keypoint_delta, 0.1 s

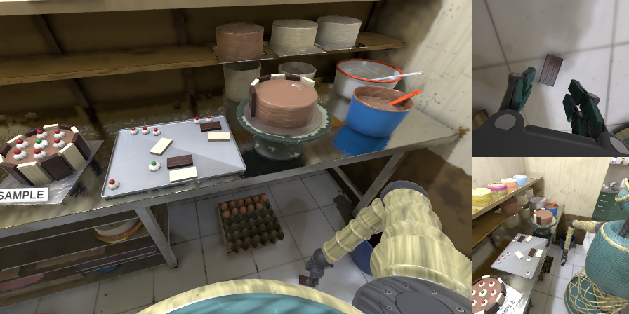R 404 1223 367, 1 100 0, -19 0 -98, 62. Base. Camera 1341, 0 69 73, 100 0 0

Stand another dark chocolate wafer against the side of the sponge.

R507538502508500498503501499 B500500500
